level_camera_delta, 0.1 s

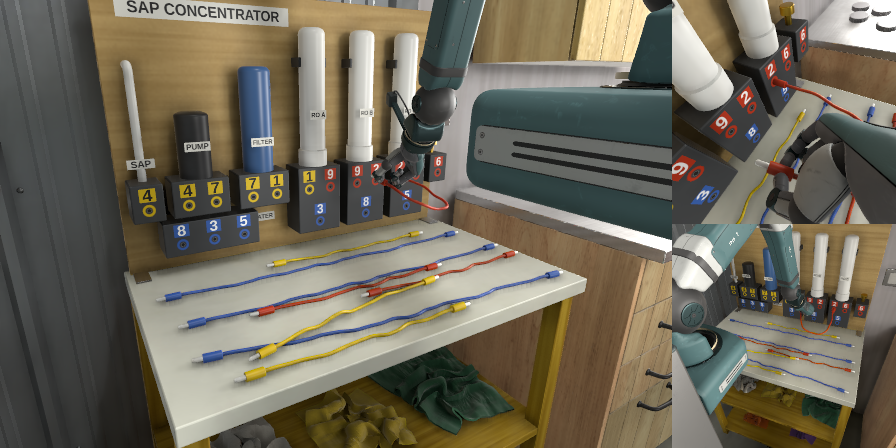R 96 228 952, -71 67 22, 63 45 64, 1, tips 17 34 106, 19 57 108, 7 45 63. Camera 404, 0 32 95, 100 -1 0

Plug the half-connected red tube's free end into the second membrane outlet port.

R526505541491516504499t503517491i503485490m500500501
